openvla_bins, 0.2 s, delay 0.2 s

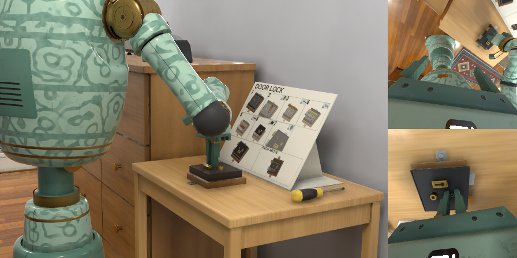R 55 99 1642, -1 98 17, -60 -14 79, 12. L -195 -215 1736, 7 100 -1, 76 -6 -65, 110. Base. Camera 1237, 1 -98 -18

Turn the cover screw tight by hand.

128 128 128 129 47 113 28 128 128 128 128 128 128 255 128 128 128
